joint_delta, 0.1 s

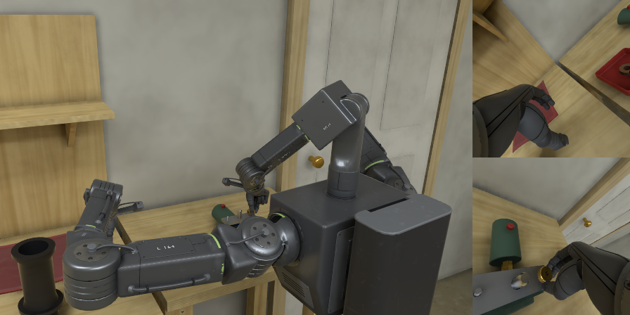R joints 122 13 -134 105 -94 76 -44, 519 -118 97, 0 -1 -100, 61 -79 1, 13, tips 10 25 104, 17 54 105, 5 48 103, -8 36 47, -18 35 43. L joints 124 85 -121 114 78 -57 27, 487 377 149, 0 0 -100, -99 11 0, 54, tips 13 -6 105, 20 -73 106, 5 -73 106, -8 -34 56, -18 -33 50. Torso joints 700. Base. Camera -557 687 777, 78 -53 -35, -55 -83 3

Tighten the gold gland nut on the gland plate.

R497498501493501498495487t515529486i500483493m499493496r500500500l500500500 L499498499496501502499499t500500500i500501500m500501500r500500499l500500500 B500500500
